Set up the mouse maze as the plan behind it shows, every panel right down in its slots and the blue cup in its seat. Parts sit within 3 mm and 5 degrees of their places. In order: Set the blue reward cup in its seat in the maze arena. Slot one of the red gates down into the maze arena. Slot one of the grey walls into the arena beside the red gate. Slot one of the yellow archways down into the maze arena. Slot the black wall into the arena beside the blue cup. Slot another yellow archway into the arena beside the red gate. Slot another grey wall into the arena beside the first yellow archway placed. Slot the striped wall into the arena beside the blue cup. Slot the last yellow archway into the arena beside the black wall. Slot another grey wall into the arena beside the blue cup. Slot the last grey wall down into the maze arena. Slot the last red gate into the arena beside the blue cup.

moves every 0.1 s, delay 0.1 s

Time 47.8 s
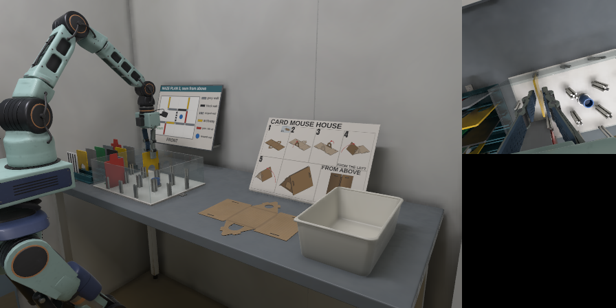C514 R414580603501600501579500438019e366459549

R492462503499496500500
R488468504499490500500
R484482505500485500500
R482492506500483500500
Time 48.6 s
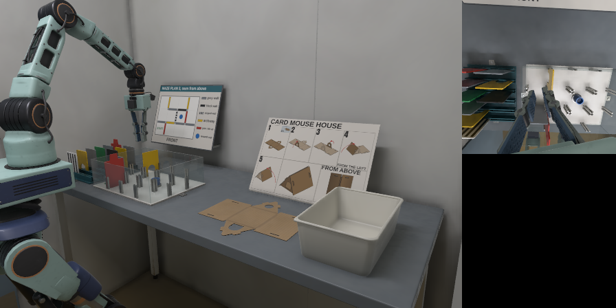C514 R402566607501600501596499472019e361453541

R481500507500482501500
R481500507500482500500
R481500506500482500500
R482500506500482500500
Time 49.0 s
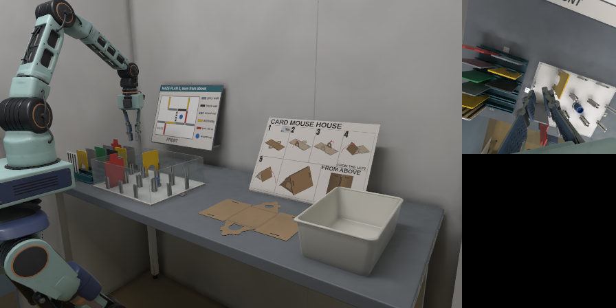C514 R392565610500600501600500503019e360452540

R482500506500482500500
R481500506500482500500
R481500506500482500500
R481500506500482501500
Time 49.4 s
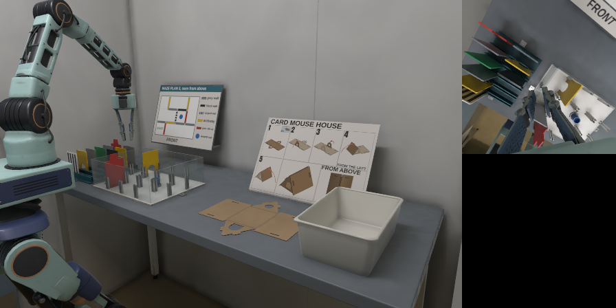C514 R385565612501600501597499526019e358452540

R481500507500482501500
R482501506500482500500
R481502506500482500500
R481502506500483500500
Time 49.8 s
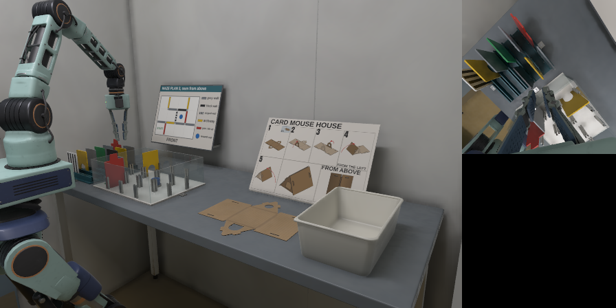C514 R376566615500600501584500554019e357452541

R482503507500482500500
R482506507500482500500
R482508506500483501500
R485512504500488501500e495505508
